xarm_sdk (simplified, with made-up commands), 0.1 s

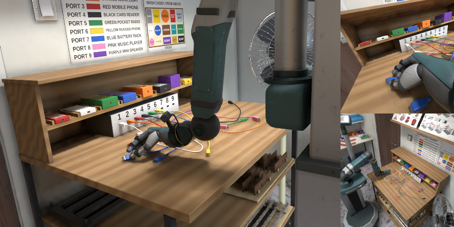R -49 612 798, -62 57 -54, 64 77 9, 15, tips 17 32 124, 24 62 125, 6 63 125. Base. Camera -611 7 1117, 75 61 -25, 61 -79 -8
arm.set_servo_cartesian([-48.8, 612.2, 797.9, 171.0, -56.8, 147.8])
arm.set_gripper_position(136)
arm.move_thumb(16.6, 32.0, 124.1)
arm.move_index(23.9, 62.2, 125.2)
arm.move_middle(6.2, 62.6, 125.1)
base.move(0.0, 0.0, 0.0)

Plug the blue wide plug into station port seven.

arm.set_servo_cartesian([-51.1, 608.0, 796.6, 166.3, -56.3, 152.7])
arm.set_gripper_position(145)
arm.move_thumb(14.3, 30.9, 124.1)
arm.move_index(24.0, 62.4, 125.4)
arm.move_middle(6.2, 62.8, 125.3)
base.move(-0.1, 0.0, 0.0)
